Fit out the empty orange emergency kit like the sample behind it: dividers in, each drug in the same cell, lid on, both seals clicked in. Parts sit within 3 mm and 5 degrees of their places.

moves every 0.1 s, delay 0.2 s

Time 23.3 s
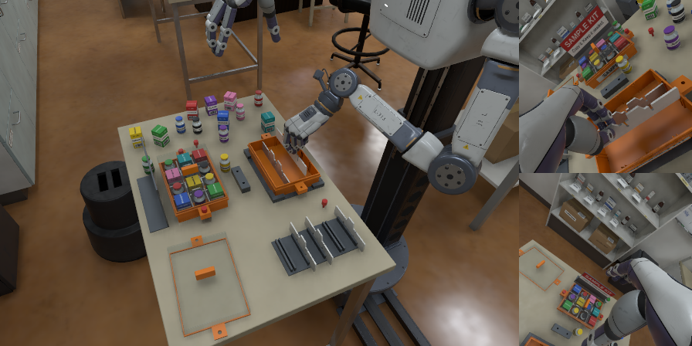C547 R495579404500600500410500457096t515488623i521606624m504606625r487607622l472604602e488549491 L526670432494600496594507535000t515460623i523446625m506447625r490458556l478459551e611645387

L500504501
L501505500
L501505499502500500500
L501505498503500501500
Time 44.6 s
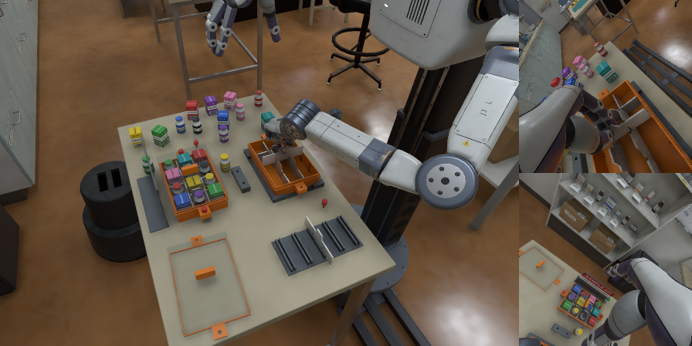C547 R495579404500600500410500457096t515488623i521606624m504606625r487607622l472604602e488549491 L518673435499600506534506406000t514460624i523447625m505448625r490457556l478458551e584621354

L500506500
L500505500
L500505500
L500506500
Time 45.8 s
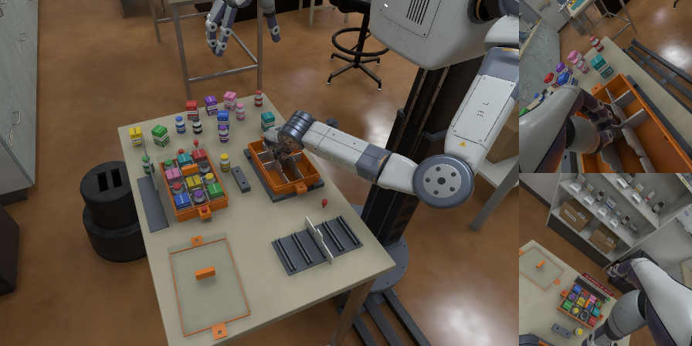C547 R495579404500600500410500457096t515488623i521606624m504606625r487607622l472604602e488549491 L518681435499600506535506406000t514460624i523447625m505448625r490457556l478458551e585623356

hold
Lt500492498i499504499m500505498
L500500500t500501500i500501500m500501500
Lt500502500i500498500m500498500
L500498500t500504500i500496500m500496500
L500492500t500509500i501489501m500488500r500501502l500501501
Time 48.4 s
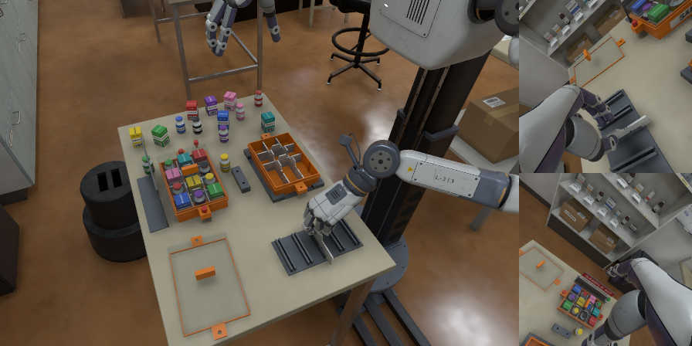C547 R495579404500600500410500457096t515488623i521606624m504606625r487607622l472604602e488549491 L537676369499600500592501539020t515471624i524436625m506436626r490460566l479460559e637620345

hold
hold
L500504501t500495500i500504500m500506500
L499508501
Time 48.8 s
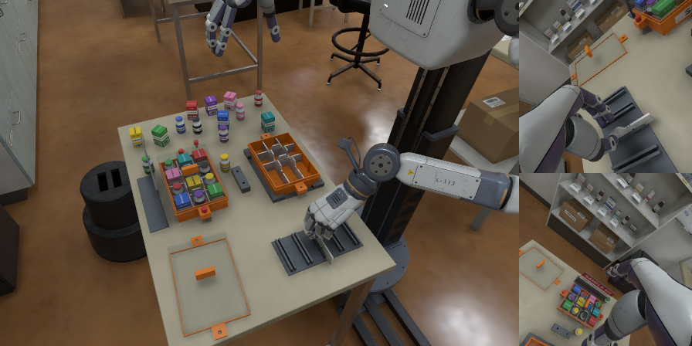C547 R495579404500600500410500457096t515488623i521606624m504606625r487607622l472604602e488549491 L537676368500600500592500540020t515471624i524436625m506436626r490460566l479460559e637620345

L500512501i500505500m500506500
L500512500t500496500i500505500m500506499
L500508500t500496500i500505500m500506500
L500503500t500496500i500505500m500505500
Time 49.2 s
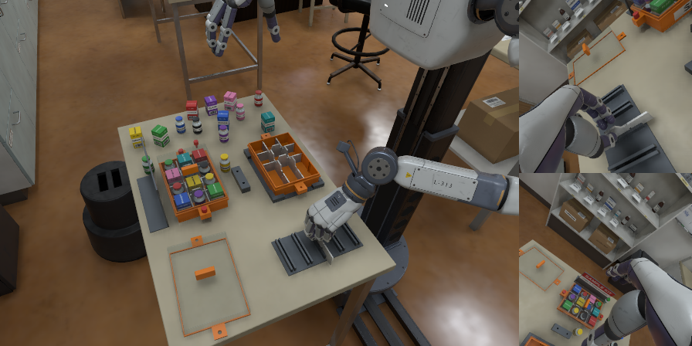C547 R495579404500600500410500457096t515488623i521606624m504606625r487607622l472604602e488549491 L537680369500600500592500540008t515465624i524442625m506443626r490460566l479460559e637622346

Lt500496500i500505500m500504500
Lt500500499m500501499
Lt501494498i499502499m500504498r500500499
Lt501487495i499504497m499506496r500500497l500500497
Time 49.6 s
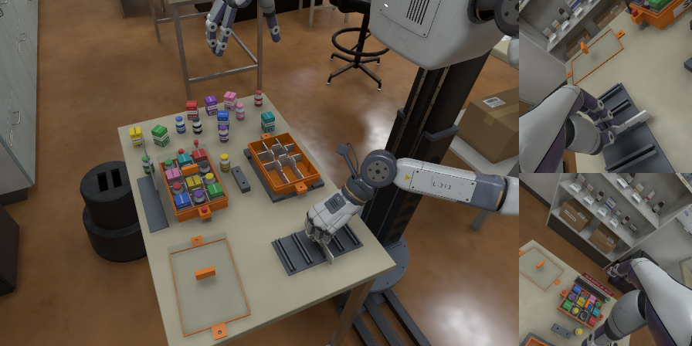C547 R495579404500600500410500457096t515488623i521606624m504606625r487607622l472604602e488549491 L537681369500600500592500540001t515463625i524447626m506447626r490460566l479460559e637622347

Lt502482494i498505497m499508496
L500498500t502484494i499506497r500500497
L500490500r500500497l501500498
L499480502500502501500m500509496l501499498
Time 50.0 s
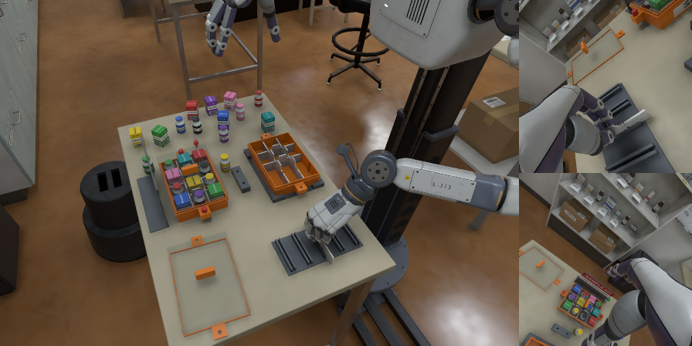C547 R495579404500600500410500457096t515488623i521606624m504606625r487607622l472604602e488549491 L537681369500600500592500540000t515461624i523447625m506447625r490460563l479460557e637622347

L497473511500508501500t501486495i498506498r500500497l500499498
L495473521500516500500r500500497l500500498
L493479527500522500500
L492485529501526501500r500499497l500499498
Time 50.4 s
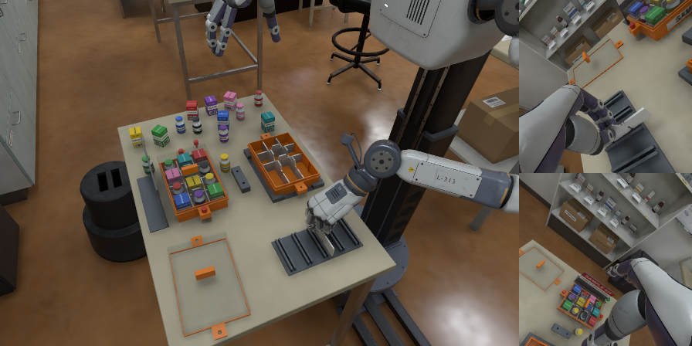C547 R495579404500600500410500457096t515488623i521606624m504606625r487607622l472604602e488549491 L536672373499600500596501529000t516461624i523447625m507448625r490460560l479460554e635619344

L492490529501528501500
L492492530501528501500
L491494530501528501500r499499499l500499499
L491495531501527502500
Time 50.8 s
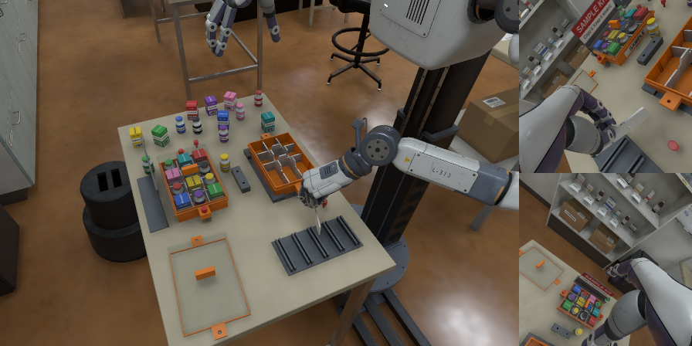C547 R495579404500600500410500457096t515488623i521606624m504606625r487607622l472604602e488548491 L533667385498600501600502492000t516461624i523447625m507448625r490459557l479459552e630616340

L491495531501528502500
L492496532501528501500r500498499l500500499
L491497531501528501500
L491498531501528501500
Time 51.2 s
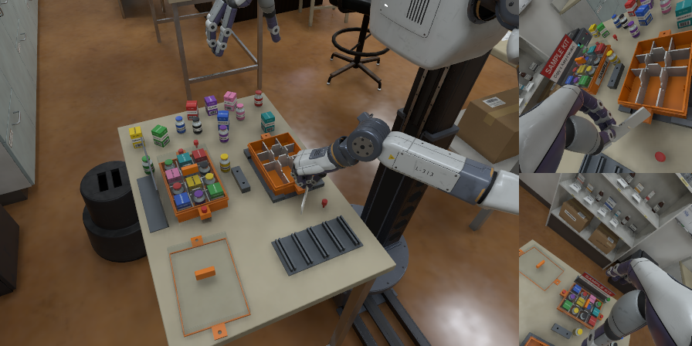C547 R495579404500600500410500457096t515488623i521606624m504606625r487607622l472604602e488548491 L530665398497600502589504454000t516461624i523447625m507448625r490458556l478458551e620615338

L491499531501527501500
L491500531501527501500
L491501533501528501500
L491503533501526501500
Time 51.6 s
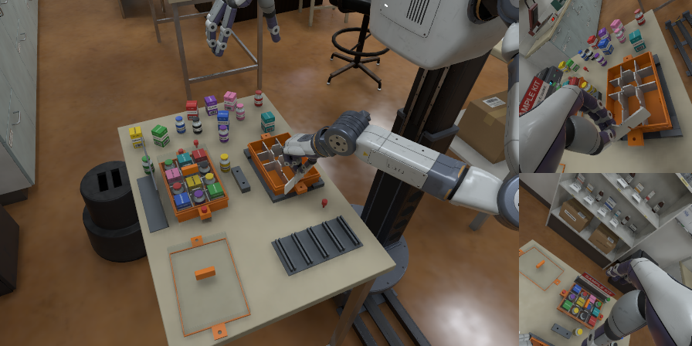C547 R495579404500600500410500457096t515488623i521606624m504606625r487607622l472604602e488548491 L526664411497600504564505424000t516461624i523447625m507448625r490457556l478458551e606615339

L492508530501519501500e469504513
L493512524500511500500
L496509514500505500500
L499503505
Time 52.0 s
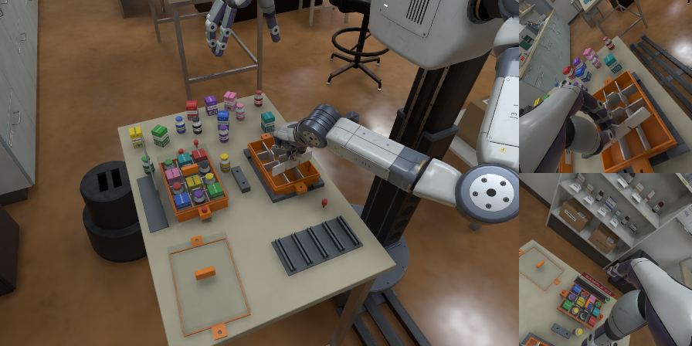C547 R495579404500600500410500457096t515488623i521606624m504606625r487607622l472604602e488549491 L523667423497600506541506409000t516461624i523447625m507448625r490457556l478458551e594616344

hold
hold
hold
hold
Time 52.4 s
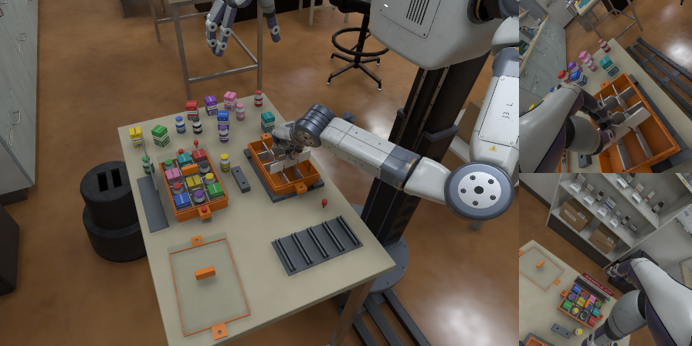C547 R495579404500600500410500457096t515488623i521606624m504606625r487607622l472604602e488549491 L523668424497600506539507408000t516461624i523447625m507448625r490457556l478458551e593617345

Ri501500500r500492501l500499501
Ri502500500m501500500r500462496l502480507
Rm502500500r502437471l505448498
Ri502500500m502500500r502446450l507437471
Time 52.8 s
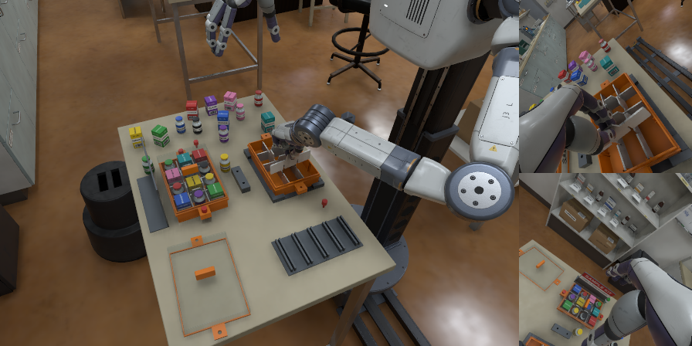C547 R495579404500600500410500457096t515488623i522605624m504606625r487593623l472599605e488549491 L523668424497600506539507408000t516461624i523447625m507448625r490457556l478458551e593617345

Rr502473451l505458452
Rr501495473l502486464
Rl500501482
Rr500501497l500501496
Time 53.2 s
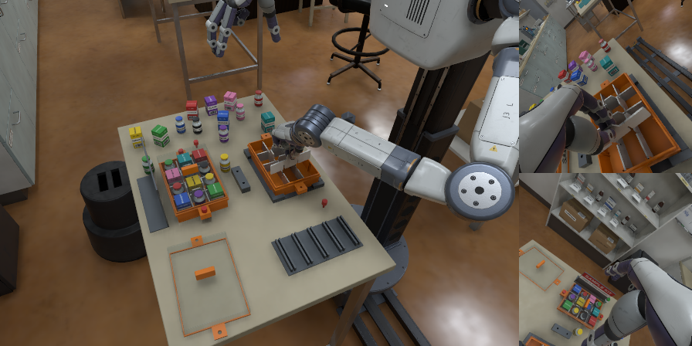C547 R495579404500600500410500457096t515488623i524605624m506606625r490540569l478538566e488549491 L523668424497600506539507408000t516461624i523447625m507448625r490457556l478458551e593617345

Rt500511501i500485501m500488500l501501496 L500501500500501500500t500486495i499506498m498509495
Rt500512501 L499502500501503499500
Rt500513501i500487500m500488500 L499502500501505498500
Rt500512500i500490500m500488500 L498502500501506498500
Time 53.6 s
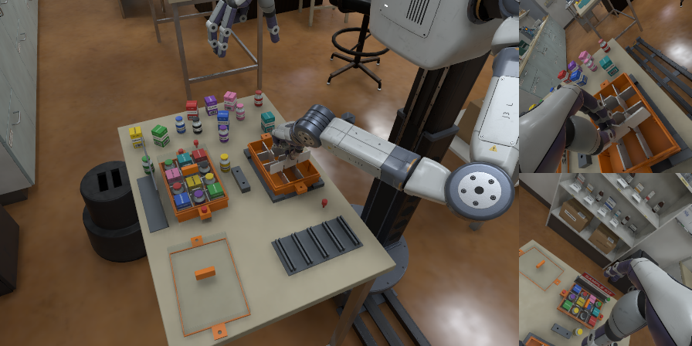C547 R495579404500600500410500457083t515496624i524593626m506597625r490540566l479539560e488549491 L523668424498600507538507408000t515461624i523446625m506448625r490457556l478458551e592617345

Rt500513500i500488500m500488500 L499503500501505499500
Rt500512500i500488500m500488500 L500505499
Rt500511500i500488500m500488500 L500506499500501500500
Rt500510500i500495500m500489500 L499505499
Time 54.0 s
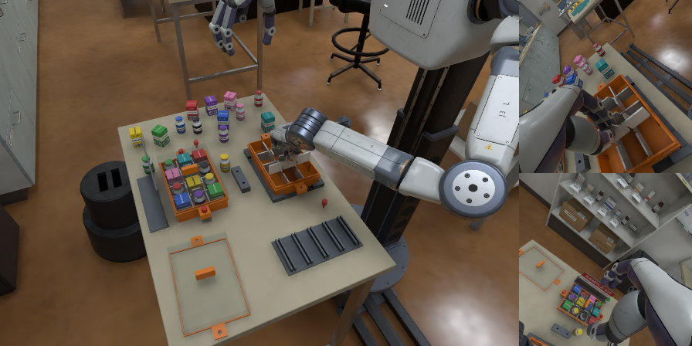C547 R495579404500600500410500457055t515511624i524579626m506583625r490541566l479539560e488549491 L522670424500600508532507405000t515461624i523446625m506449625r490457556l478458551e591617346

Rt500508500i500496500m500495500 L498504500
Rt500502500m500496500 L498504499
Rt500499500m500499500 L499506499499500501500
Rt500504499i500496499m500496499r500500499l500500499 L499500499500500500500
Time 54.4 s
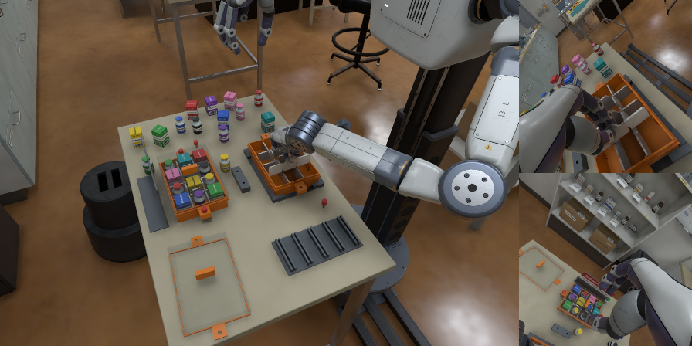C547 R495579404500600500410500457037t515521625i524573626m506573625r490541566l479539560e488549491 L522671424500600508531507405000t516460624i523446625m506449625r490457556l478458551e590617347

Rt501509498i499495499m500495498r500500497l500500497 L499499499
Rt501511498i499494499m500494498 Lt499486494m499507496
Rt501508498r500500497
Rt500505499r500500497l501501498
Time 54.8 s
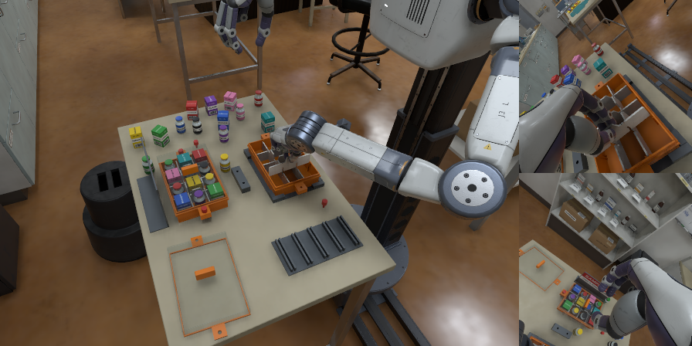C547 R495579404500600500410500457025t516527623i523568625m506568624r490540564l479539557e488549491 L522671424500600508531508405000t516460624i523446625m506449625r490457556l478458551e590617347

Rt500504500l501501498
Rt499491502i501506501m500506502r500500502l500500502 L499498499
Rr500500502l500500503 L499493499
Rr500500502 L499492500
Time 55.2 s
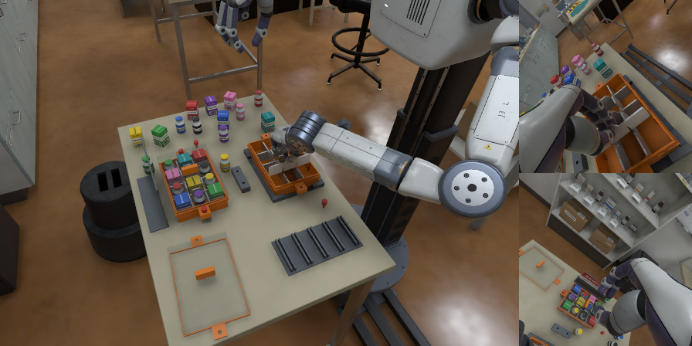C547 R495579404500600500410500457021t516531623i523567625m506567624r490540562l479540556e488549491 L522671424500600508531507405000t515460623i523446625m505448625r490457556l478458551e590617346

Rr500500502l500500502 L500495501
Rr500500502
Rr500500502
Rl501499501
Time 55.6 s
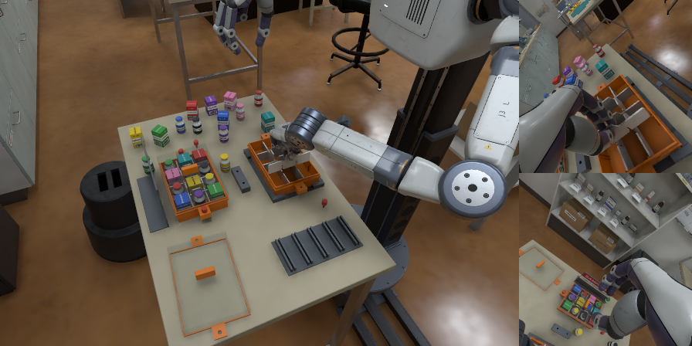C547 R495579404500600500410500457034t515522624i524572625m506572625r490540565l478540559e488549491 L522669424500600508531507405000t515460623i523446625m505448625r490457556l478458551e590617346

L500500499
L500501499502501498500
L501503498504502496500t499487495
L501505499
L500505500
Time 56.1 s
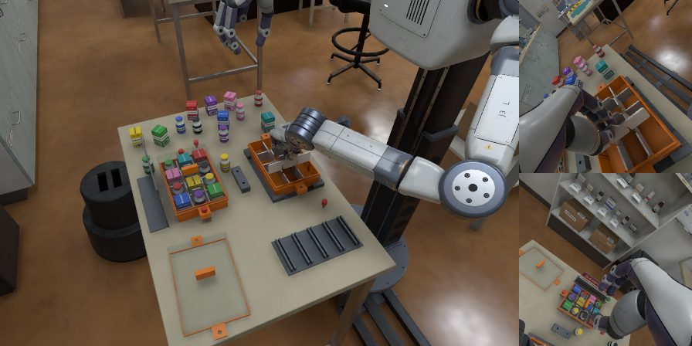C547 R495579404500600500410500457035t515522624i524572625m506572625r490540566l479539560e488549491 L522669424502600510531509405000t515460623i523446625m505448625r490457556l478458551e590617346

L499505500
L498504500
L499504500
L499505499
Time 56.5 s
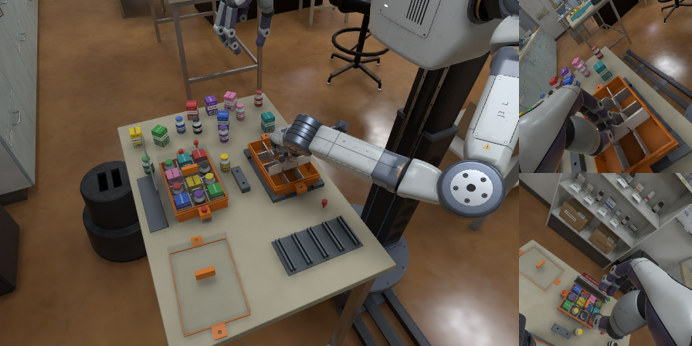C547 R495579404500600500410500457035t515522624i524572625m506572625r490540566l479539560e488549491 L522671424504599511530510405000t515460623i523446625m505448625r490457556l478458551e590617347

L500506499499500502500
L499500500500500500500
hold
hold
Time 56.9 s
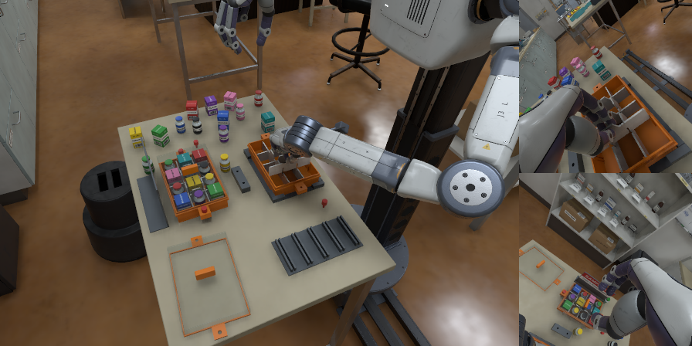C547 R495579404500600500410500457035t515522624i524572625m506572625r490540566l479539560e488549491 L523672424503599511529510405000t515460623i523446625m505449625r490457556l478458551e590618347

hold
hold
hold
L500494499
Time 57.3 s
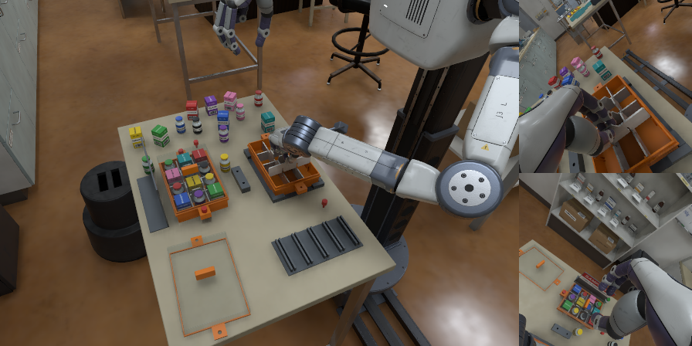C547 R495579404500600500410500457035t515522624i524572625m506572625r490540566l479539560e488549491 L522671424504599512530510405000t515460623i523446625m505448625r490457556l478458551e590618347

L500489499
hold
L500497501i499507497m501507497
hold
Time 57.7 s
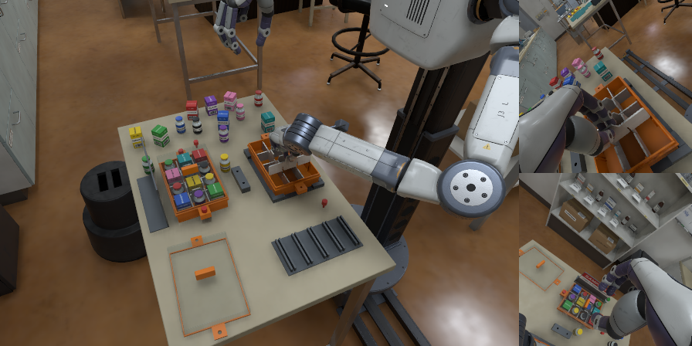C547 R495579404500600500410500457035t515522624i524572625m506572625r490540566l479539560e488549491 L522669424504599512530510405000t515460623i523446625m505448625r490457556l478458551e590617346

hold
hold
L500501500500498501500
L501502499501495502500m498509495
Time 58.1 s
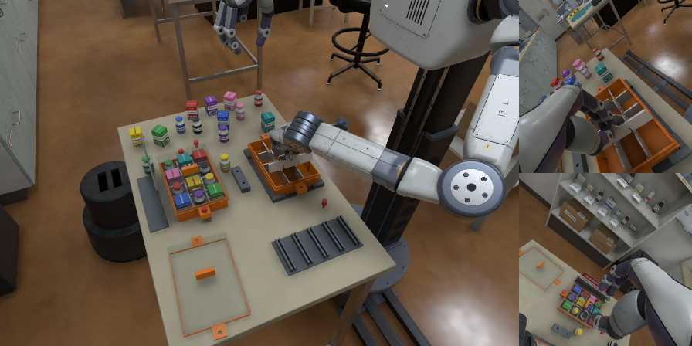C547 R495579404500600500410500457035t515522624i524572625m506572625r490540566l479539560e488549491 L522668424504599512530510405000t515460623i524447625m507448625r490457556l478458551e590617346

L502504499501494502500
L502505500
L499505500
L498505499
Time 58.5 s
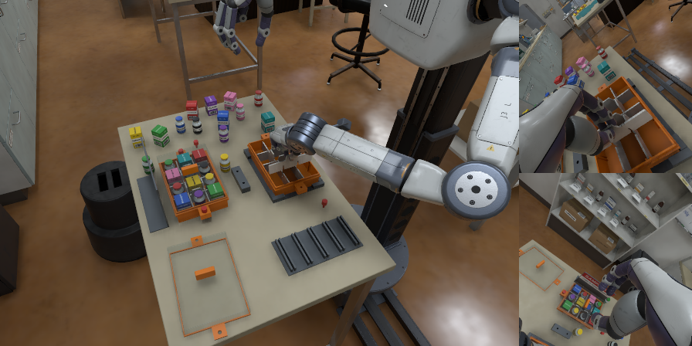C547 R495579404500600500410500457035t515522624i524572625m506572625r490540566l479539560e488549491 L523670424501599513535511407000t514461623i524447625m505448625r490457556l478458551e593618346

L498504499
L499504500
L501505500500500501500
L502505501499500504500
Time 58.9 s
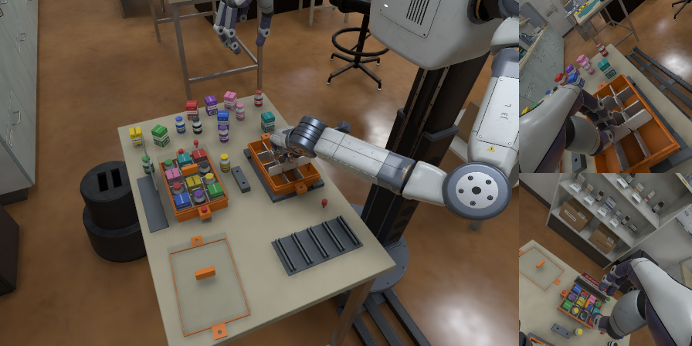C547 R495579404500600500410500457035t515522624i524572625m506572625r490540566l479539560e488549491 L522671424501599513535511407000t514461623i524447625m505448625r490457556l478458551e592618347

L503505501498500505500
L502505501
L501506500
L500506500
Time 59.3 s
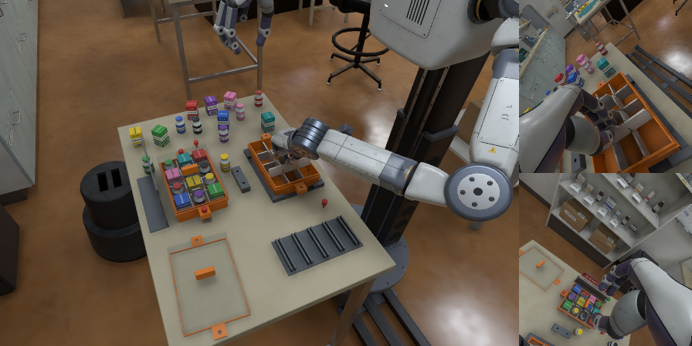C547 R495579404500600500410500457035t515522624i524572625m506572625r490540566l479539560e488549491 L523673424497599511535511407000t514461623i524447625m505448625r490457556l478458551e594619346

L500506500
L500506500
L500506500
L500506500
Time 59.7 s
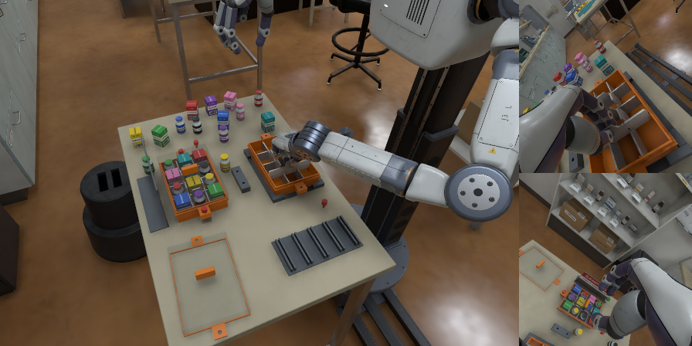C547 R495579404500600500410500457035t515522624i524572625m506572625r490540566l479539560e488549491 L523676424496599511535512407000t514461623i524447625m505448625r490457556l478458551e595620347

L500506500
L500506500
L500506500
L500506500
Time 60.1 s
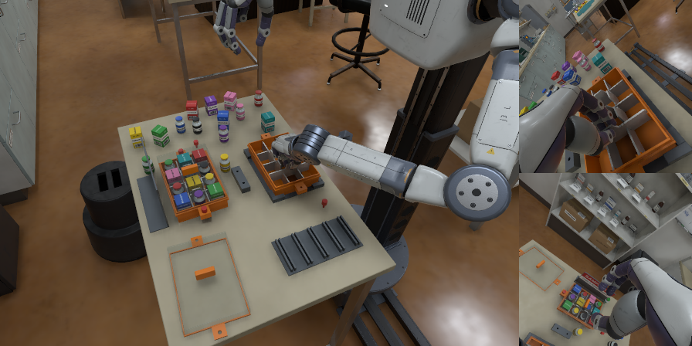C547 R495579404500600500410500457035t515522624i524572625m506572625r490540566l479539560e488549491 L523678424497599511535511407000t514461623i524447625m505448625r490457556l478458551e595621348

L500506500
L500504500
L500502500
hold
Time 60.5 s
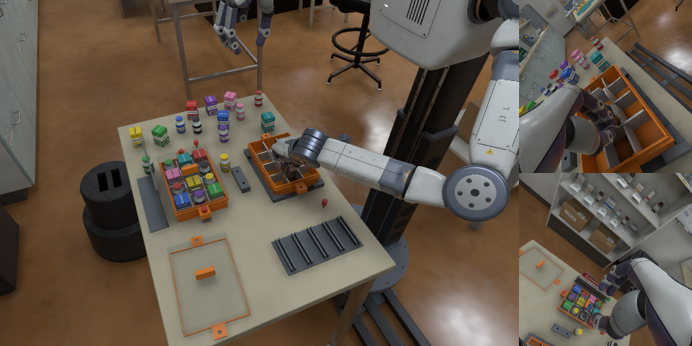C547 R495579404500600500410500457035t515522624i524572625m506572625r490540566l479539560e488549491 L523681424496599511535512407000t514461623i524447625m505448625r490457556l478458551e595621349

hold
L500501500t500493498i499503499m500504498
Lt499500500i500500501m500501500
L500500500t500502500i500498500m500498500
L500499500t500504500i500495500m500496500
L500493500t500507500i501489501m500490500r500501502l500501501
L500484498t501507500i500492500r500504504l501503503
L504477491t501503501i500496500m501494500r500501505l500501504
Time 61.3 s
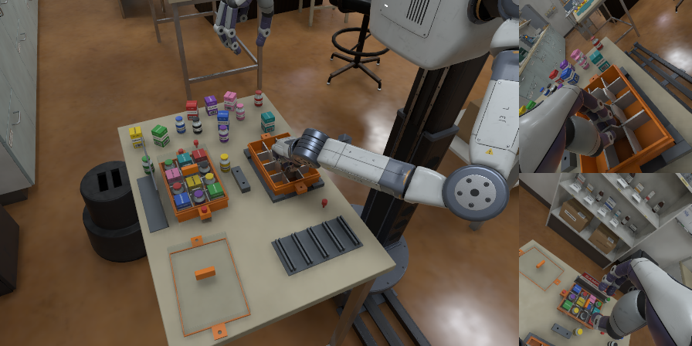C547 R495579404500600500410500457035t515522624i524572625m506572625r490540566l479539560e488549491 L523680424496599511535511407005t514464624i524444625m505445625r490457556l478458551e595621348

L509473481499500500500r500501503l500501503
L515472469498500499500m501500500r500500506l501501506
L519473459497500499500
L522474453496500498500r500501504
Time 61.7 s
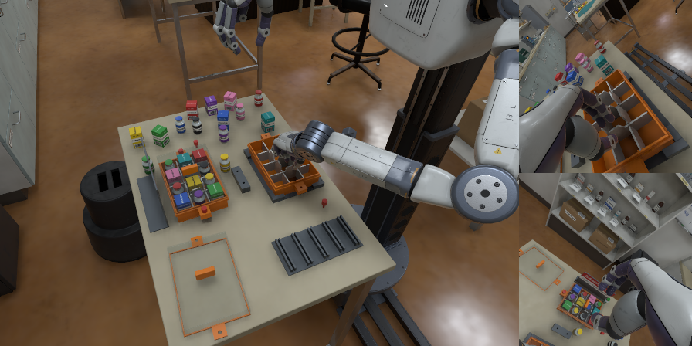C547 R495579404500600500410500457035t515522624i524572625m506572625r490540566l479539560e488549491 L525671419496599510535511407016t515469625i524438625m506437625r490459561l478460555e599616342

L524477452496500498500r500500502
L524478450497500498500
L524481450497500498500e532467479
L523484451497500498500
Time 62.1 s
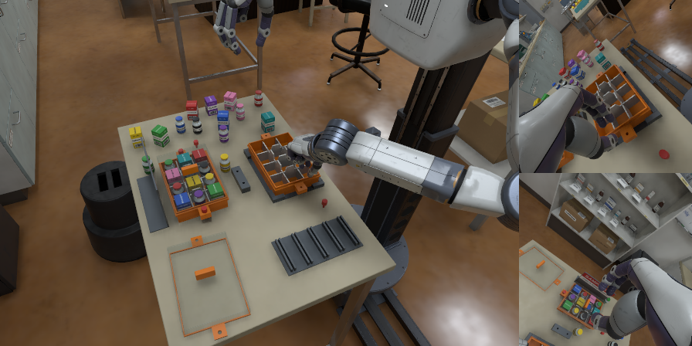C547 R495579404500600500410500457035t515522624i524572625m506572625r490540566l479539560e488549491 L534661400498600505535505406016t515468625i524438626m506438625r490460566l479461559e612604331

L521488455497501498500
L516497465
L511504476499500499500
L506506489
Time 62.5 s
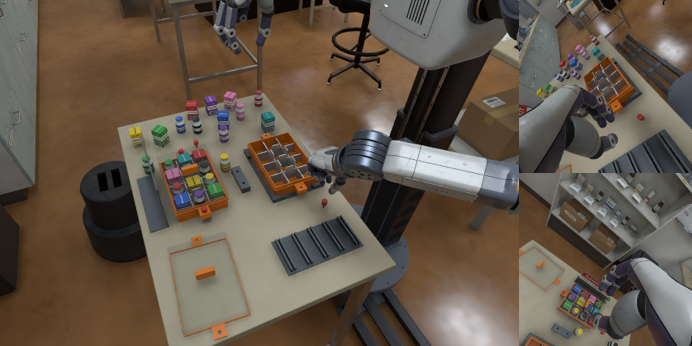C547 R495579404500600500410500457035t515522624i524572625m506572625r490540566l479539560e488549491 L543654380500600501534501406016t515468625i524438626m506438625r490460566l479461559e623593325

hold
hold
L499500500
hold
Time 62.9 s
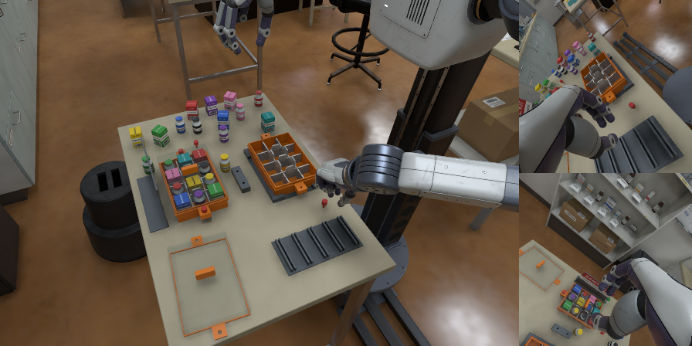C547 R495579404500600500410500457035t515522624i524572625m506572625r490540566l479539560e488549491 L545656376500600500535500406016t515468625i524438626m506438625r490460566l479461559e625592325

hold
R502502499499500498500
R505506499497500494500
R509510498496501489500e498509504
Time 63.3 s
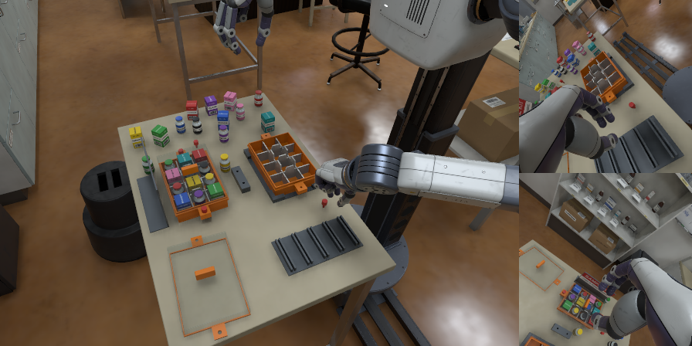C547 R495579404501600500410501457035t515522624i524572625m506572625r490540566l479539560e488549491 L545656376500600500535500406016t515468625i524438626m506438625r490460566l479461559e625592325

R513513497494502485500e497511508
R518516496492503480500e497515509
R523516496490504475500e497520511
R527515496489505470500e497522514
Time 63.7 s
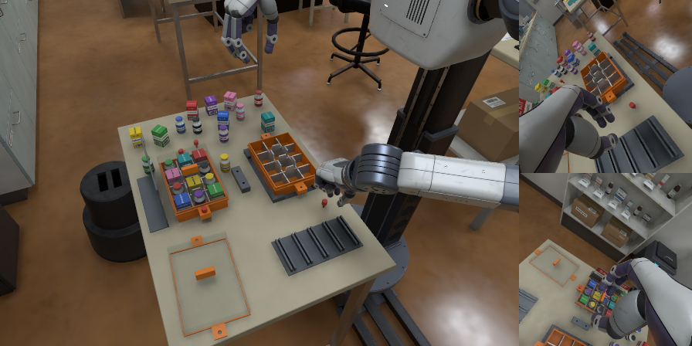C547 R501584402521597491410515458035t515522624i524572625m506572625r490540566l479539560e487554494 L545656376500600500535500406016t515468625i524438626m506438625r490460566l479461559e625592325

R531511496488507465500e497527518
R532506496488510460500e498529520
R532500497488513456500e500533521
R530492497489516451500e501534526
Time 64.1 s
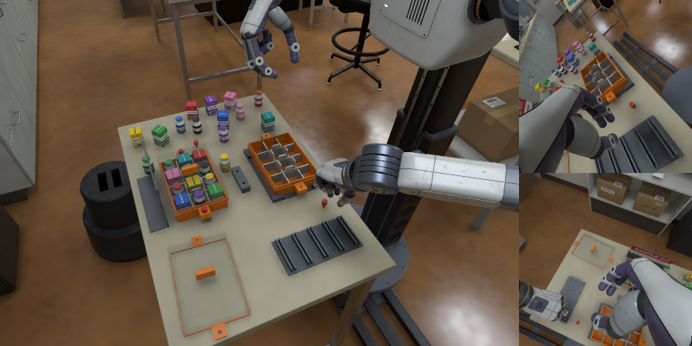C547 R515588399560575472422549462035t515522624i524572625m506572625r490540566l479539560e486564501 L545656376500600500535500406016t515468625i524438626m506438625r490460566l479461559e625592325

R524484499490519446500e504535528
R514477500492521442500e506535531
R501471502494523439500e509534533
R487469505497525434500e512535534
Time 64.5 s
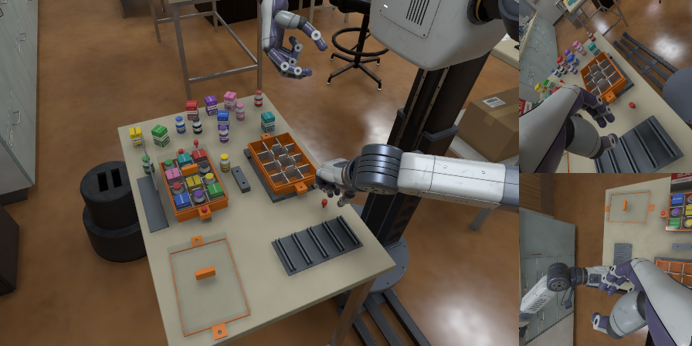C547 R526580397583513445464587467035t515522624i524572625m506572625r490540566l479539560e487577511 L545656376500600500535500406016t515468625i524438625m506438625r490460566l479461559e625592325

R471470508499526431500e516535536
R455478512501526428500e519533538
R442488517502526427500e521529539
R431502523503526425500e524527540
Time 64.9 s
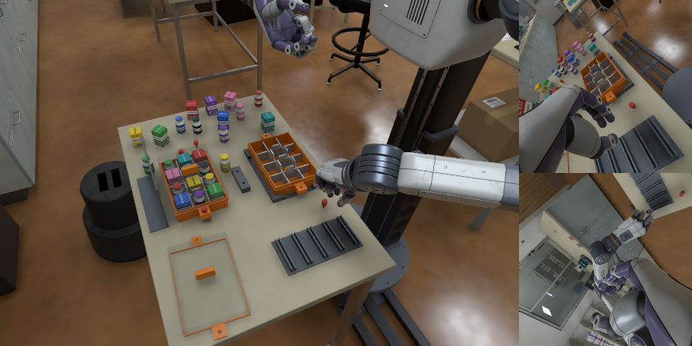C547 R514566399537450422539585464035t515522624i524572625m506572625r490540566l479539560e493590526 L545656376500600500535500406016t515468625i524438626m506438625r490460566l479461559e625592325

R425518529503526425500e526523539
R424536535503526424500
R429552542504526425500
R438566549504527426500
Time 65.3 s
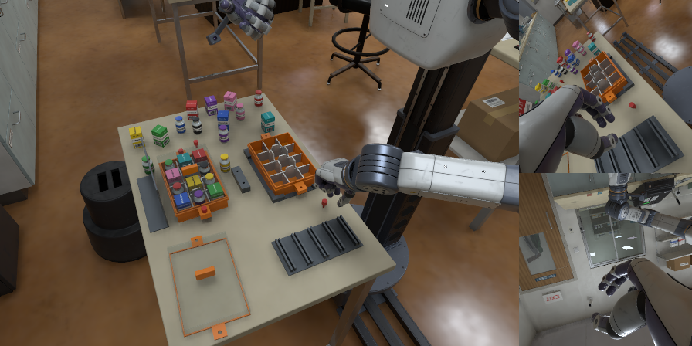C547 R482572411452460422579517442035t515522624i524572625m506572625r490540566l479539560e503599541 L545656376500600500535500406016t515468625i524438626m506438625r490460566l479461559e625592325

R451576554503528428500
R466581557503529432500
R479577557503530438500e523501527
R488565552504529446500e519502519
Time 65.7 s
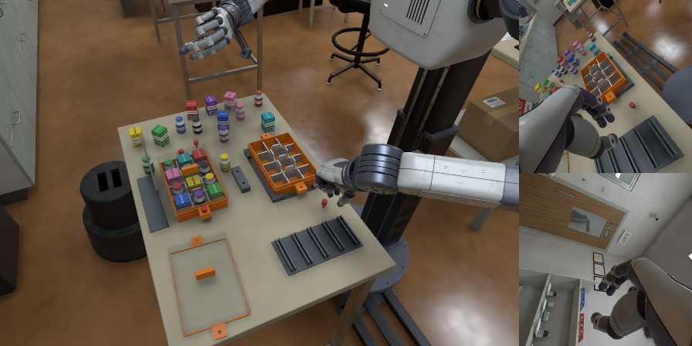C547 R460604433421534449534455417035t515522624i524572625m506572625r490540566l479539560e514600556 L545656376500600500535500406016t515468625i524438626m506438625r490460566l479461559e625592325

R495552544505527455500e514505511
R499536535506523464500e509506504
R503525527506518471500e506509499
R506517521506514476500e504510496
